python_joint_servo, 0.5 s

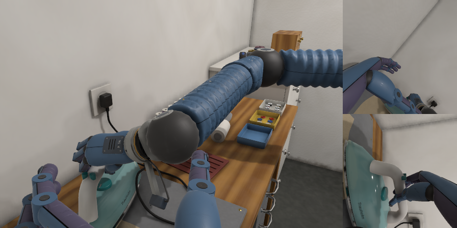R joints 94 -12 -92 78 25 -88 46, 755 365 952, 54 -41 -73, 77 59 24, 20, tips 16 27 146, 23 58 142, 7 66 142, -11 68 137. L joints 22 26 51 136 61 -83 75, 512 553 1154, 74 -67 -7, -67 -74 -2, 116, tips 15 27 139, 23 -111 142, 6 -111 142, -11 -111 137. Torso joints 293. Camera 379 704 1297, 47 -79 -40, -86 -51 0
right.servo_j([1.636, -0.210, -1.604, 1.365, 0.434, -1.531, 0.810])
right.gripper.move(0.020)
right.move_thumb(0.016, 0.027, 0.146)
right.move_index(0.023, 0.058, 0.142)
right.move_middle(0.007, 0.066, 0.142)
right.move_ring(-0.011, 0.068, 0.137)
left.servo_j([0.382, 0.458, 0.887, 2.365, 1.067, -1.455, 1.316])
left.gripper.move(0.116)
left.move_thumb(0.015, 0.027, 0.139)
left.move_index(0.023, -0.111, 0.142)
left.move_middle(0.006, -0.111, 0.142)
left.move_ring(-0.011, -0.111, 0.137)
torso.move(0.293)

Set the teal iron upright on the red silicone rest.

right.servo_j([1.688, -0.044, -1.547, 1.555, 0.497, -1.405, 0.690])
right.gripper.move(0.004)
right.move_thumb(0.016, 0.056, 0.142)
right.move_index(0.020, 0.040, 0.135)
right.move_middle(0.006, 0.054, 0.138)
right.move_ring(-0.011, 0.062, 0.135)
left.servo_j([0.380, 0.457, 0.888, 2.367, 1.067, -1.455, 1.315])
